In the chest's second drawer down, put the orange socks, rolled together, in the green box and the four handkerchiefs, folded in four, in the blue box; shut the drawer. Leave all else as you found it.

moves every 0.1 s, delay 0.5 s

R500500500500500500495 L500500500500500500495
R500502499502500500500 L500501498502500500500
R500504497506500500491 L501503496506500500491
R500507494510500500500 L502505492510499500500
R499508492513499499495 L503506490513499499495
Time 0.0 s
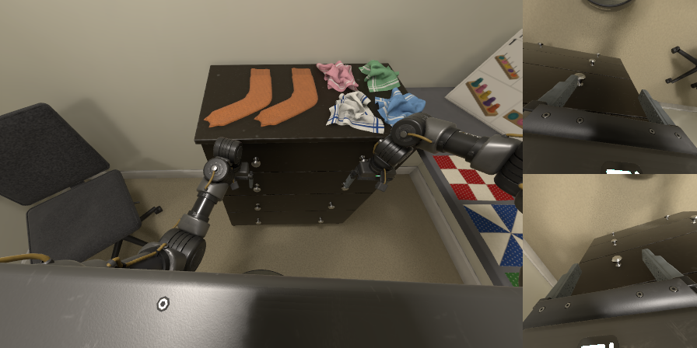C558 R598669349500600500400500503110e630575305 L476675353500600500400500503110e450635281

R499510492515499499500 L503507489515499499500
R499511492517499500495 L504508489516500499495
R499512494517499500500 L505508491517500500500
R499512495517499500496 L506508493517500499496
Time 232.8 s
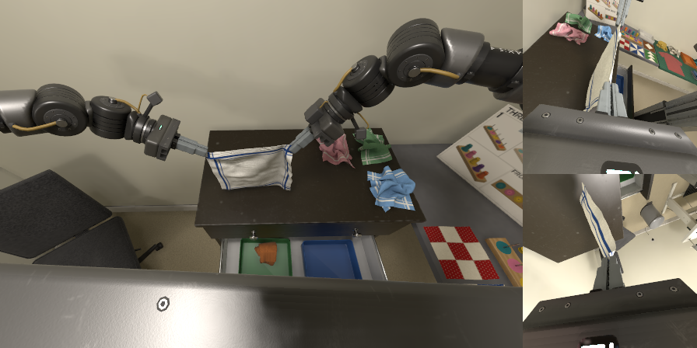C558 R521600334439577483502480402002e620543318 L465601332588546493503479402002e358547295

R501504454491500500500e508510495 L501504453491500500500
R500506464493500500500e505508497 L500505464493500499500
R500510475495499500500e502508499 L500509474495501500500
R500520485 L500520485
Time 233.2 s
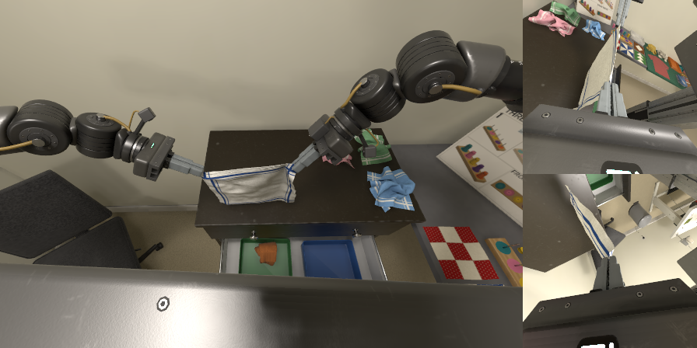C558 R522601317439575474502469405002e624546315 L466602316588545488503469405002e354548288

R500532492 L500532492
R500542495 L500542496e506516511
R500546498 L500546497
R500540502 L500540502501500500500
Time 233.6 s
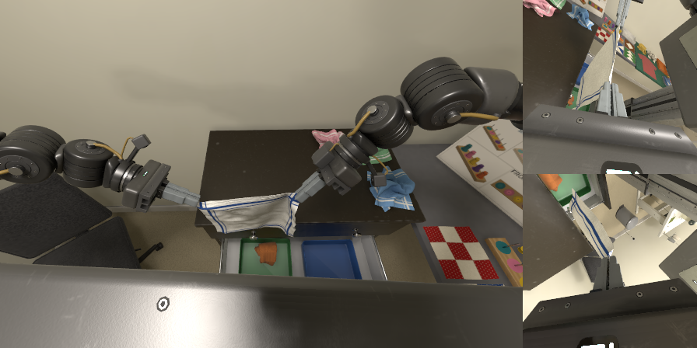C558 R522603300439572466502459409002e626549314 L466604298589543483503458409002e351551282

R500529508502501500500 L500530508502500500500
R500520520506500499500 L499521520505500500500
R500518530509500499500 L499518530508500500500
R500516541510500499500e491498507 L499516541511499500500
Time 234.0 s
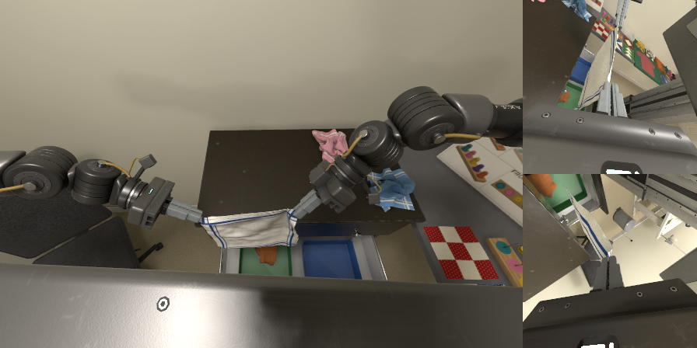C558 R522618297439571465503458409002e626560313 L466619295589543482503458409002e353557286

R500515547511500499500e490496508 L499515547512499500500
R500513551512500499500e489495509 L499513551512500501500
R499513551512500499500 L499512552511500501500
R499513548511500499500 L499513548510500501500e515502520
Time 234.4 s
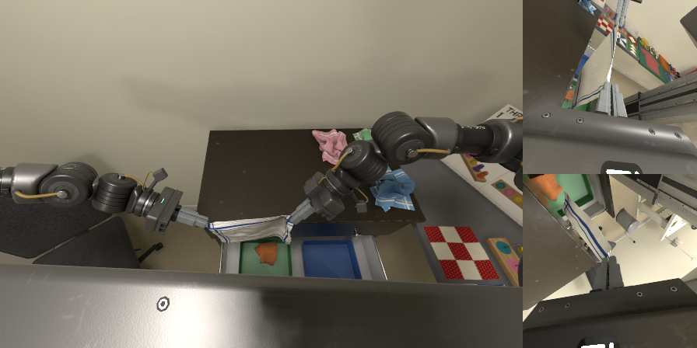C558 R522627302439573468503462407002e624566314 L466628300589544484502462408002e356562291

R500513544510500499500 L499514544509499501500e515504518
R500515541508501499500 L499515542508499501500e516505518
R500516540507501499500 L499517541507500502500
R499516540506500499500 L499517540506500502500
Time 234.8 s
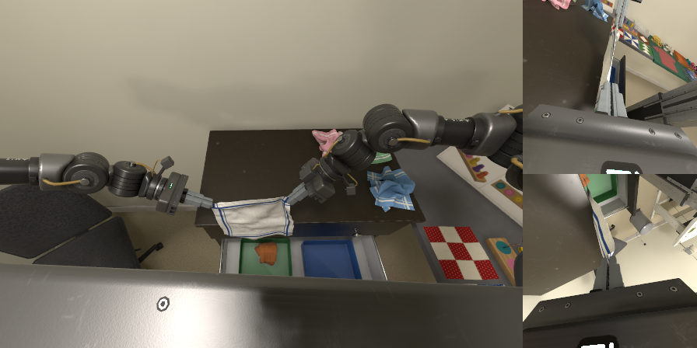C558 R521634323440578481503478402002e620564316 L465635322588546492502478402002e361563298

R499517542507500499500 L499517541506500502500
R499518542506500499500 L499518542506499502500
R500518541506501499500 L499518542506500502500
R500516540506501499500 L499517540506500502500
